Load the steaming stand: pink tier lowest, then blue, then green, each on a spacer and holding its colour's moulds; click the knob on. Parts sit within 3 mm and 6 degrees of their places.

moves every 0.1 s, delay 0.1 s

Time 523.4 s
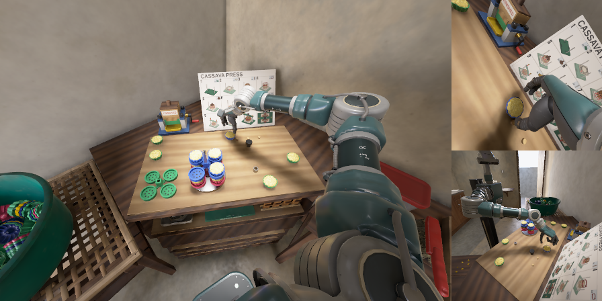C546 R505615404508600504445501584063t515507624i524586625m507586625r490540566l478539560e576549327 E472546

R499503498
hold
hold
hold
R500506498
R500513497
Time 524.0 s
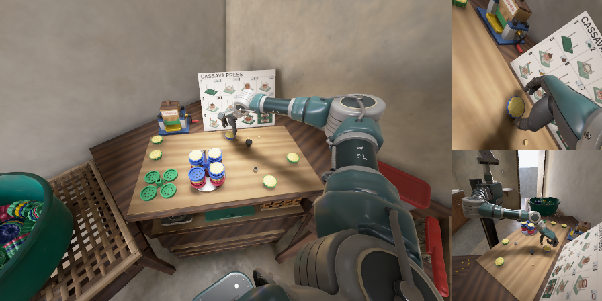C546 R505617404508600505445500584063t515507624i524586625m507586625r490540566l478539560e575549327 E472546

R500518497
R499518498t500501500i500499500
R499515499t500505500i499497500m499498500r500500499l501500499
R499510499t500502500i500498500r499500500l501500500
Rt500506500i500497500m500497500l500500499
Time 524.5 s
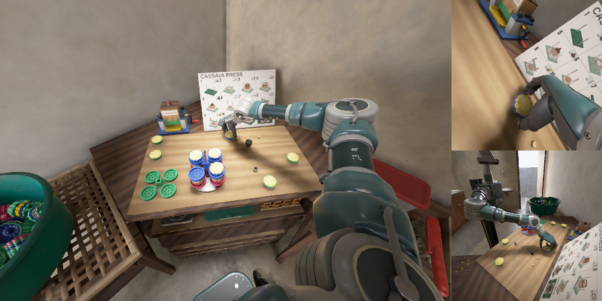C546 R505625404508600505445501584062t515509624i524585625m507586625r490540566l478539560e574552328 E472546

Rt500499500i500501500m500499500r500500501l500500501
Ri500501500l501500500
Rt500504500i500495500m500495500l501500500
Rt500505500i500495500
Ri500495500m500495500
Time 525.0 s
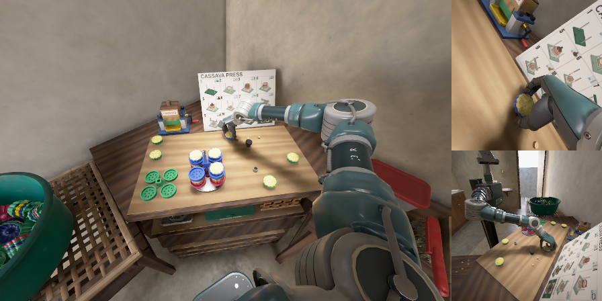C546 R505626404508600505445500584054t515512624i524581625m506581625r490540566l479539560e574553328 E472546

Rt500499500i500495500m500500501
Ri500495500
Rt500501500i499500500m500499500
Rt500509500i500499500m500496499r500500499l500500499
Rt501515498i499497499m500494498r500500497l500500497
